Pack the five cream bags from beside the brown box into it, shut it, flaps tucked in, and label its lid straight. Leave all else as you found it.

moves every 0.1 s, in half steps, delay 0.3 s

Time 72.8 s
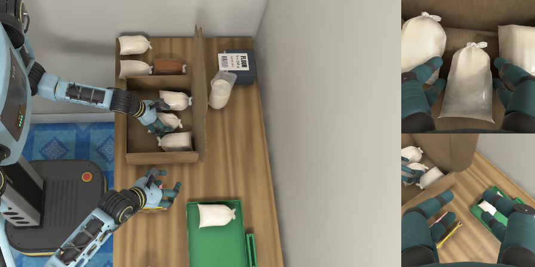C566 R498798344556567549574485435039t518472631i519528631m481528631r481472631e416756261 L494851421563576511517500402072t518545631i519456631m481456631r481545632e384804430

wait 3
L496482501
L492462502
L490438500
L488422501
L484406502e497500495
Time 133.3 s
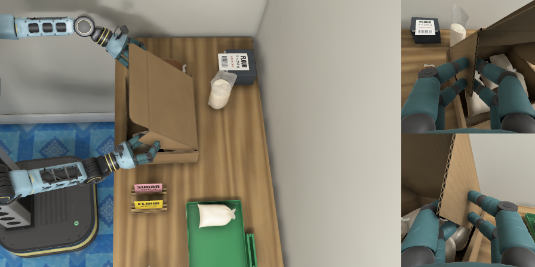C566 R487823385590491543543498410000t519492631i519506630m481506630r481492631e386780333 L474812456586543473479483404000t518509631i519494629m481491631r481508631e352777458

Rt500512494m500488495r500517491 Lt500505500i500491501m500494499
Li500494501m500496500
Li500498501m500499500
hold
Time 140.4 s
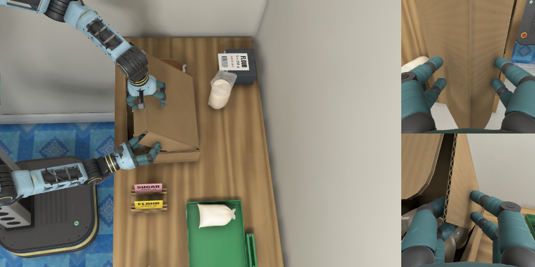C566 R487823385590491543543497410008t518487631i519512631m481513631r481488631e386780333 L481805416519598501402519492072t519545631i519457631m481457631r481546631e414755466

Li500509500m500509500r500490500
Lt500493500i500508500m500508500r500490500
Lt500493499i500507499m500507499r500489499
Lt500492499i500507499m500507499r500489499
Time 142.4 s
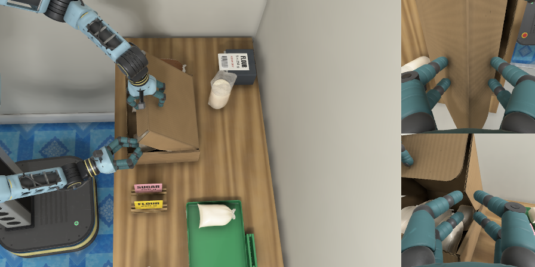C566 R470823378590492544544498410014t518485631i519515631m481516631r481485631e370778326 L481805416519598501402519492058t519539631i519464631m481464631r481540631e414755466

R489478420e477484446 L487524499503500485500
R493486454 L479538499503498477500
L473548500501498471500
R499498494 L471552499502498465500
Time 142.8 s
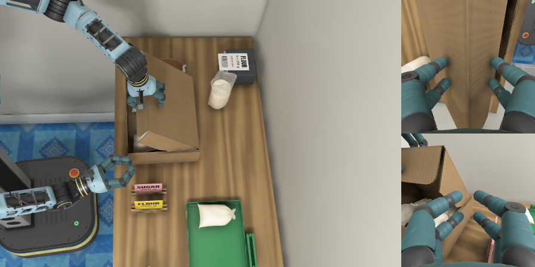C566 R467819361589492544544498410014t518485631i519516631m481516631r481485631e364775314 L480806416522598502403522493058t519539631i519464631m481464631r481540631e413756467

L471554499501500463500
L471556499503500462500
L471558499503500462500e451524518
L473558498504500464500
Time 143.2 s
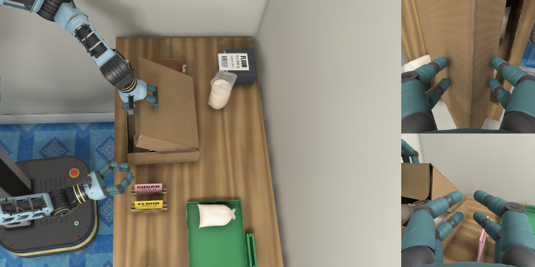C566 R467818359589492544544498410014t518485631i519516631m481516631r481485631e363775312 L476814415539592503408539492059t519539631i519464631m481464631r481540631e405761471

L475556498502500467500
L472548496502500473500
L467538498
L460526497501500496500
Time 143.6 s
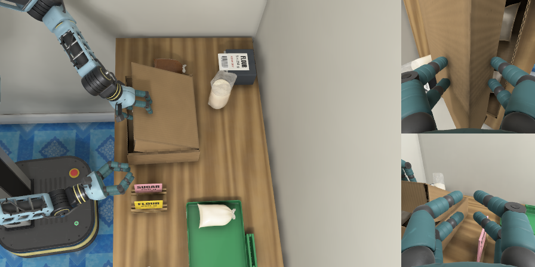C566 R467818359589491544544498410014t518485631i519516631m481516631r481485631e363775312 L472823415556583505418556493059t519539631i519464631m481464631r481539631e398765473

L456516496499500506500
L456514496499500515500
L456516496497500521500i500503500
L460522495498500525500t500505500i500496500m500496500r500504500
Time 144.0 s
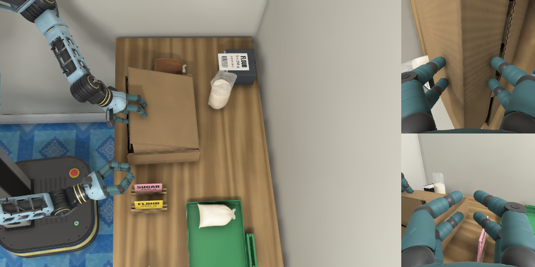C566 R467818359589491544544498410014t518485631i519516631m481516631r481485631e363775312 L467828415560579506421561493062t519539631i519461631m481461631r481539631e393767474

L464528496498500527500i500495500m500495500
L470534497498500527500i500495500m500495500
L475536498496500528500e513498493
L481536498498500525500
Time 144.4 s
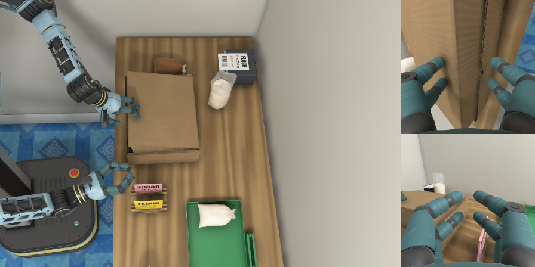C566 R467818359589491544544498410014t518485631i519516631m481516631r481485631e363775312 L460832414550587505414550492069t519541631i519456631m481456631r481541631e392768474

L485532499497500521500i500503500m500503500
L492522500
L496512499i500504500m500504500
Li500505500m500505500
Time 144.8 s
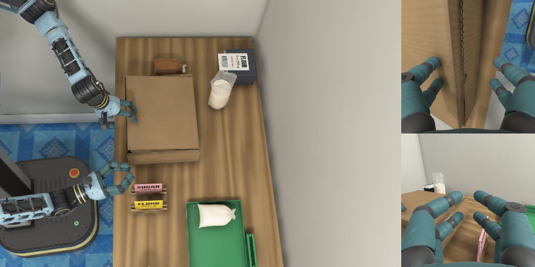C566 R467818359589491544544498410014t518485631i519516631m481516631r481485631e363775312 L457838414537593503408537492073t519543631i519453631m481453631r481542631e394768472

Li500505501m500505501
Li500505501m500505501
Li500505501m500505501
Lm500505500
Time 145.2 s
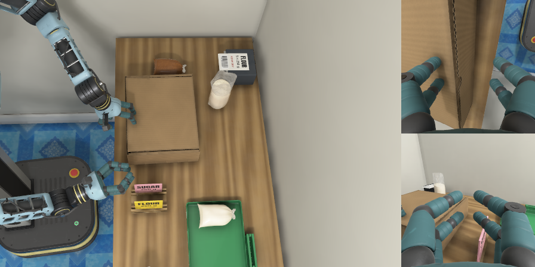C566 R467818359589491544544498410014t518485631i519516631m481516631r481485631e363775312 L456839414535594503407535491071t519543631i519455631m481455631r481542631e394768472

hold
hold
Lm500504500
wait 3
Li500503500
hold
Lm500503500
hold
Lm500502500
hold
Li500503499
hold
Li500502499
Li500501500
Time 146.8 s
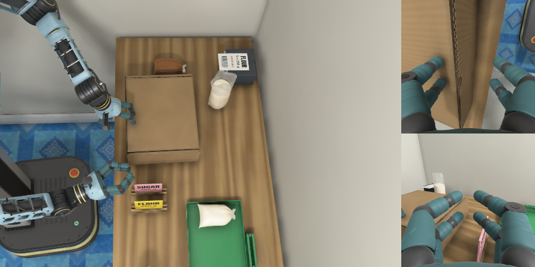C566 R467818359589491544544498410014t518485631i519516631m481516631r481485631e363775312 L456839413535594503407535491069t519543631i519458631m481457631r481542631e394768472

hold
Lm500501500
hold
Li500500501
hold
hold
Lm500501501
L498500500
Li500499500
hold
hold
Lm500501500
hold
hold
Lm500501499
hold
hold
Li500499499
hold
hold
Li500499500
hold
hold
hold
Li500501500
hold
Lm500501501
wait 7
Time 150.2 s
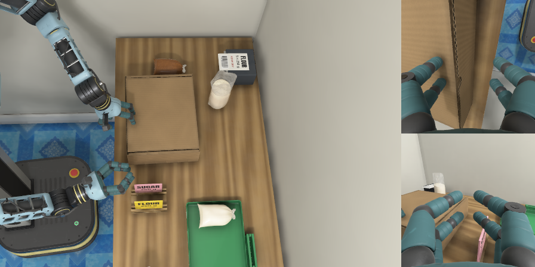C566 R467818359589491544544498410014t518485631i519516631m481516631r481485631e363775312 L456839414534594503407535491070t519543631i519457631m481457631r481542631e394768472

Lm500501500
hold
hold
hold
hold
hold
hold
hold
Lm500501499
hold
hold
hold
hold
hold
hold
Lm500500501
hold
hold
hold
hold
hold
hold
hold
hold
hold
hold
hold
hold
hold
hold
hold
hold
hold
hold
hold
hold
hold
hold
hold
hold
hold
Lm500501499
hold
hold
hold
hold
hold
Lm500500501
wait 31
R499482496 L496488501t500496500i500505500m500503500r500496500
R500464492 L494474499t500487500i500513500m500512500r500488500
R499444488 L494458501r500488500
R499434486 L497448505t500488500i500512500m500512500r500488500
R499428486 L506438515i500511500m500512500r500489500
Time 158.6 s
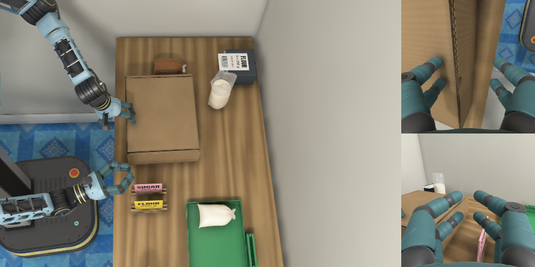C566 R467817358589491544544498410014t518485631i519516631m481516631r481485631e362774311 L456838414534594503407535491066t519541631i519459631m481458631r481541631e394767472

R499428486 L517430527501500498500t500495500i500504500m500505500r500495500
R499432486 L533420544501498496500t500495500i500504500m500505500r500495500
R499436486 L543416560501498494500t500498500i500503500m500504499r500497499
R499438488 L553410568500498492500t500495499i500509498m500510498r500491498e513456548
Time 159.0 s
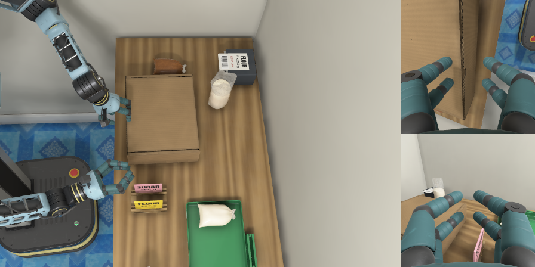C566 R468807356590492544544498410014t518485631i519516631m481516631r481485631e357771307 L456830415535594502407535491038t519527631i519473631m481473631r481527631e394765476

R497440488 L556408571500498492500t500498500i500502500m500504500r500497500
R499440488 L556406573502496491500t500494499i500507498m500508498r500492498
R499442486 L556406573500496492500t500501501i500498501m500497501r500503501
R499442488 L556406573500496492500r500503501
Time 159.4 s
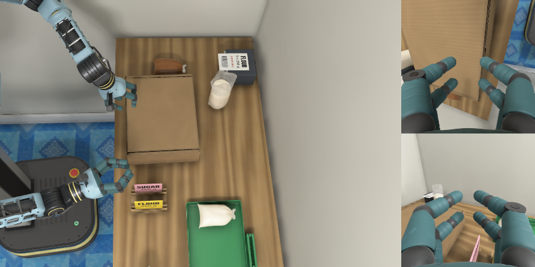C566 R468796354589492544544498410014t518485631i519516631m481516631r481485631e354768303 L464816424538593503408538491028t519522631i519478630m481479630r481521630e396759483

R497440488 L556406573500498492500
R499440488 L558406573502498491500
R499442488 L556408573502498491500
R499444488 L555412567500498492500
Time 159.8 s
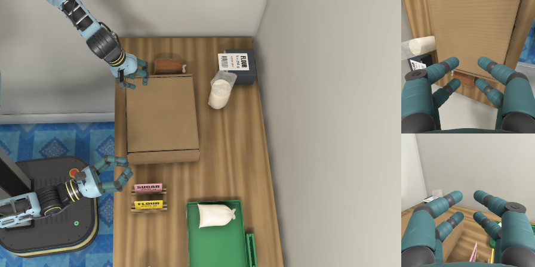C566 R468786352589492544544498410014t518485631i519516631m481516631r481485631e352765300 L474800437542591504410542489028t519522631i519478631m481479631r481522631e397752490

R499448488 L550418564500496492500
R498458490 L541432550
R498470492 L527448537501498496500
R497482495 L515470521
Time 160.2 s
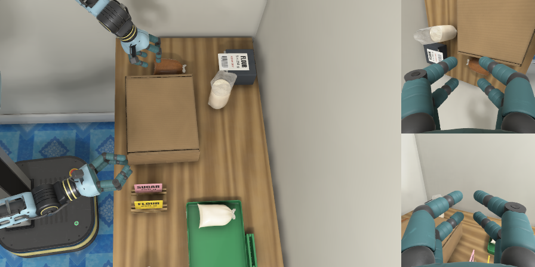C566 R468777350589492544544498410014t518485631i519516631m481516631r481485631e350763296 L483785448546589504412546488029t519523631i519477631m481477631r481523631e399745493

hold
R498496499
L498498500
hold
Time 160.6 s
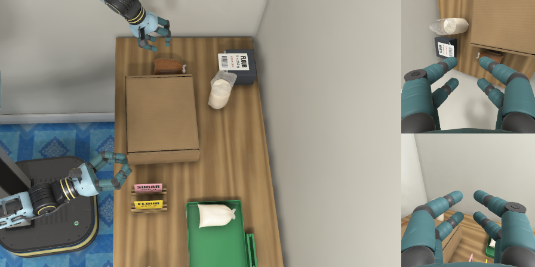C566 R468772349589492544544498410014t518485631i519516631m481516631r481485631e350761295 L488777454548588505413548487029t519523631i519477631m481477631r481523631e400743494

hold
hold
hold
L496498499
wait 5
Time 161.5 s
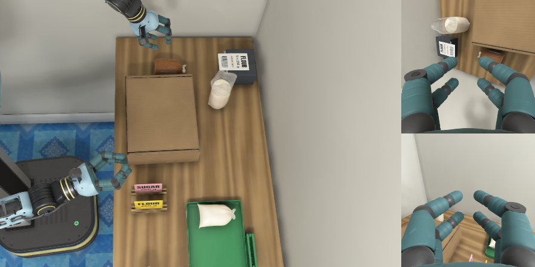C566 R468772349589491544544498410014t518485631i519516631m481516631r481485631e350761295 L488777455548588505413548487029t519523631i519477631m481477631r481523631e400743494

hold
B501498499
B506489494
B512475486
B517463480
B519461479
B516467483
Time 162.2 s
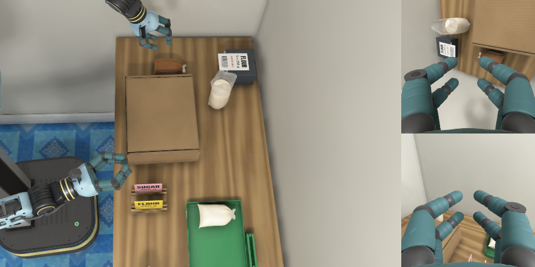C566 R469771346590491543543497410014t518485631i519516631m481516631r481485631e351762291 L490777452548587504413548488029t519523631i519477631m481477631r481523631e405743489

B509481490
hold
hold
hold
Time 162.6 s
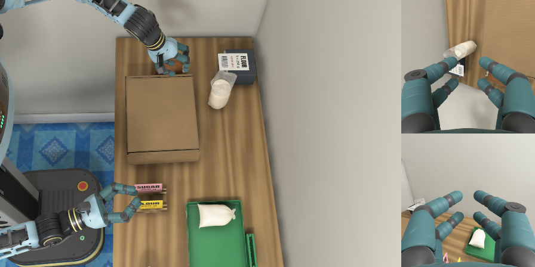C566 R479773322592492538538499407014t518485631i519516631m481516631r481485631e355761279 L506777426547588503412548494029t519523631i519477631m481477631r481523631e419743474

hold
hold
hold
hold
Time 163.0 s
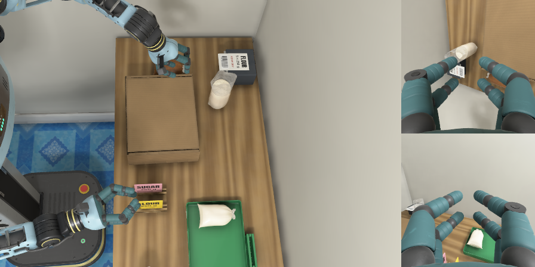C566 R475771327592491538537497407014t518485631i519516631m481516631r481485631e355761280 L503777431548587501413548493029t519523631i519477631m481477631r481523631e419743475

hold
hold
hold
hold
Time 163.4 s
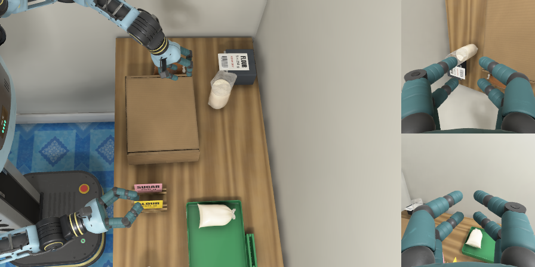C566 R478772323592491537537498407014t518485631i519516631m481516631r481485631e355761279 L505777428548588502412548494029t519523631i519477631m481477631r481523631e419743474

hold
hold
hold
hold
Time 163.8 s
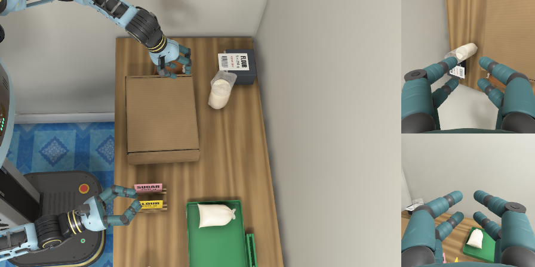C566 R477772325592491537537497407014t518485631i519516631m481516631r481485631e355762279 L504777429548588502413548493029t519523631i519477631m481477631r481523631e419743474

hold
R498504500 L498504500
R498514499e500516500 L498514499e500514500
R498528499e500530500 L498528499e500530500
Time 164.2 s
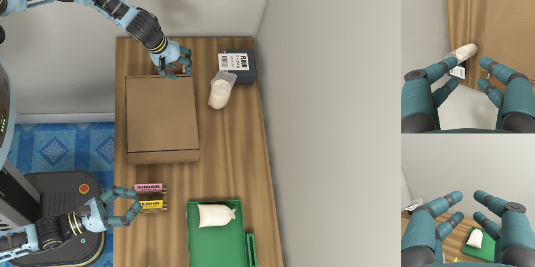C566 R477772324592491538537498407014t518485631i519516631m481516631r481485631e355761279 L504777429548588502413548493029t519523631i519477631m481477631r481523631e419743474

R498544499e500546500 L498542499e500546500
R498556500e502554500 L498554500e500554498
R498566500e502558501 L498566500e498558499
R498562500e502556501 L498564500e498558499
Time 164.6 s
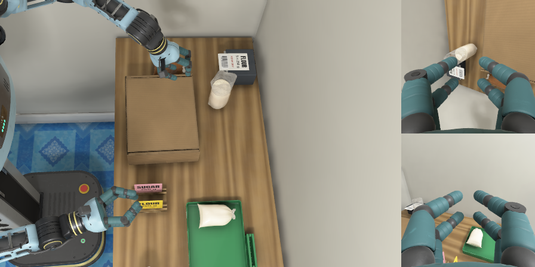C566 R477775324592491537537498407014t518485631i519516631m481516631r481485631e355765279 L504780429548588502413548493029t519523631i519477631m481477631r481523631e419747474

R498558499e502554501 L498558500e500554500
R498550499e500552500 L498550499e500552500
R498550499e500552500 L498548499e502552500
R498550500e500554500 L498550499e500552500
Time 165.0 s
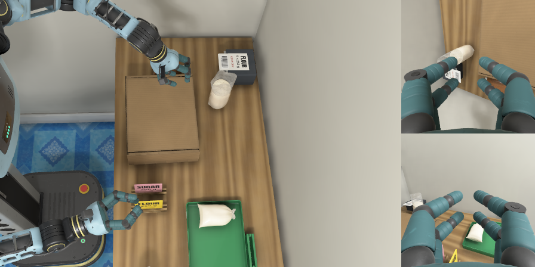C566 R477785324592491537537498407014t518485631i519516631m481516631r481485631e355775280 L504791429548588502413548493029t519523631i519477631m481477631r481523631e418756474

R498552500e502554500 L498552500e500554500
R498552500e502554500 L498552500e500554500
R498550499e500554498 L498550500e500552500
R498552499e500554500 L498550499e502554500
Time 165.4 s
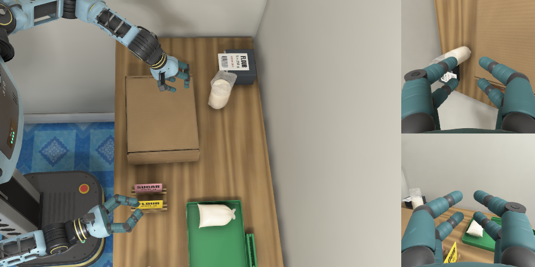C566 R477794324592491537537497407014t518485631i519516631m481516631r481485631e355783280 L504799429548588502413548493029t519523631i519477631m481477631r481523631e418765474

R498552499e500554500 L498550499e502554500
R498552500e500554500 L498552499e500554500
R498546500e500554498 L498546500e502552500
R498534500e500548498 L498536500e502546501
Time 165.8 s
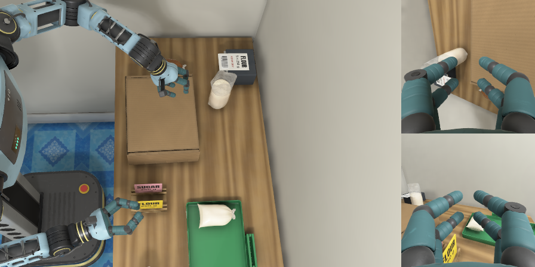C566 R477803324592491538537497407014t518485631i519516631m481516631r481485631e355792280 L504808429548588502413548493029t519523631i519477631m481477631r481523631e419774474

R498520499
hold
hold
hold
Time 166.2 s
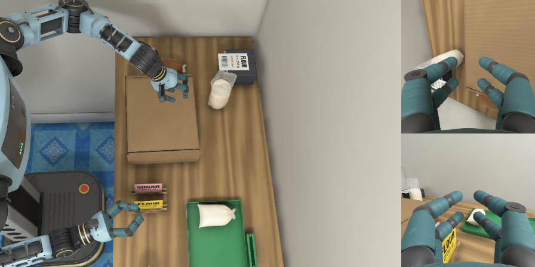C566 R477810324592491538537498407014t518485631i519516631m481516631r481485631e355800279 L504815429548588502413548493029t519523631i519477631m481477631r481523631e419781474

hold
hold
hold
R498500500
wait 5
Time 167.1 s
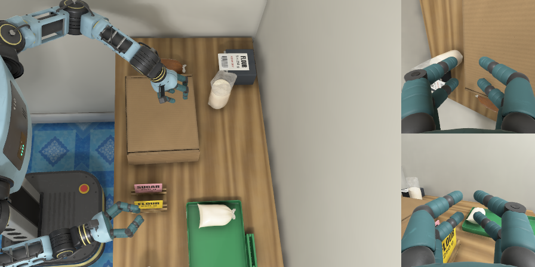C566 R477811324592491537537498407014t518485631i519516631m481516631r481485631e355800279 L504816429548588502413548493029t519523631i519477631m481477631r481523631e419781474

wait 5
L499500502
L502502518501500494500
L507508539499502488500
L515514571499502478500
L521518598498504467500
L526520617499504461500
L528522625501504459500
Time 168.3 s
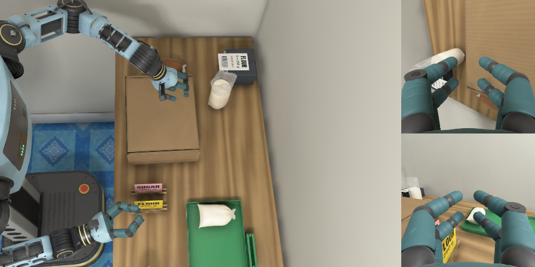C566 R477811324592491538537498407014t518485631i519516631m481516631r481485631e355800279 L506817434553585501415553494029t519523631i519477631m481477631r481523631e415781477

L530522628500504457500
L532526628500504457500
L538532618501504459500
L543540605499504463500
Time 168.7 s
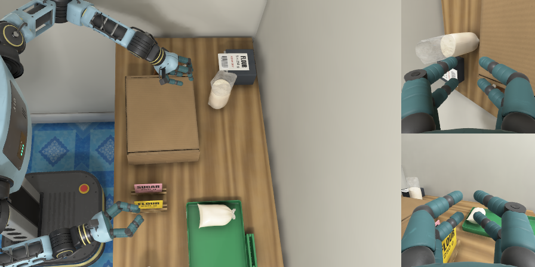C566 R477811325592491538538497407014t518485631i519516631m481516631r481485631e355800279 L511821454570571499429570495029t519523631i519477631m481477631r481523631e403778485

L552550582501502469500
L557558560500502475500
L563564543501502479500
L565564530500500484500
